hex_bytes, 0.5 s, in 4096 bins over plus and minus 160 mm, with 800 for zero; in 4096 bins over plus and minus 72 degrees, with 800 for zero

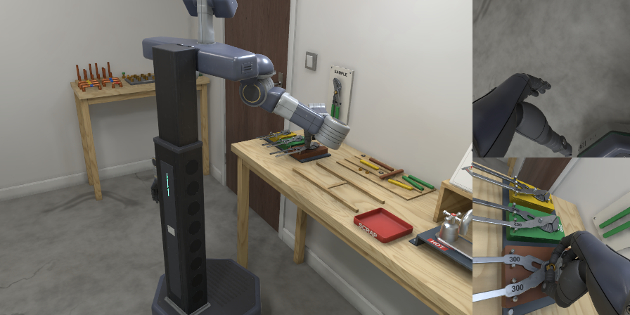R 319 717 1713, 0 100 3, 9 -3 100, 3, tips 18 34 106, 19 59 108, 7 45 63, -10 43 55, -22 42 51. L -377 1116 1925, 26 88 -40, 49 -48 -73, 96, tips 15 12 123, 21 -106 124, 4 -106 125, -13 -107 122, -28 -104 102. Base. Camera 1612, 0 41 91, 100 0 0

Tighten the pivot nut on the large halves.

7F67E68047F77D4DC3FFF800800800800800800800800800800800800800800800800800800800800800000800800800800800800800800800800800800800800800800800800
